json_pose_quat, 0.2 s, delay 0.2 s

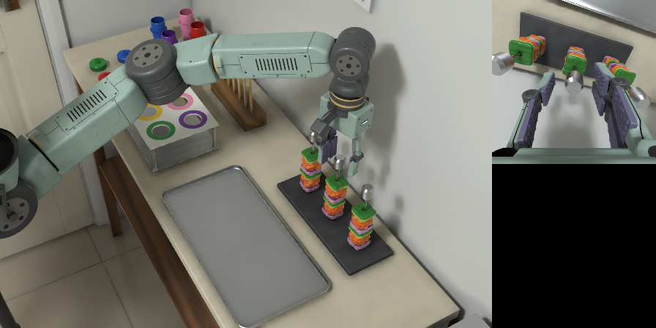R 856 -56 179, 1 0 -100, -45 89 -1, 51. Base. Camera 421 -857 1049, 21 68 -70, 95 -30 -1
{"arm": {"position": [0.856, -0.056, 0.179], "rotation": [0.003, -0.231, 0.973, -0.003], "gripper": 0.051}, "base": [0.000, 0.000, 0.000]}

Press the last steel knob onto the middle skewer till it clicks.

{"arm": {"position": [0.844, -0.058, 0.205], "rotation": [-0.001, -0.231, 0.973, -0.001], "gripper": 0.050}}
